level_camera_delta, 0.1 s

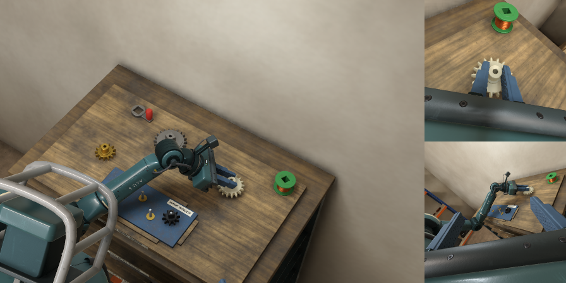R 145 1245 620, -24 17 96, 90 40 16, 110. L 138 1531 1079, 79 60 8, 10 0 -99, 21. Base. Camera 1589, 5 78 62, 100 -6 0

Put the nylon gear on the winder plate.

R500500500 L490476495500500500480 B500500500
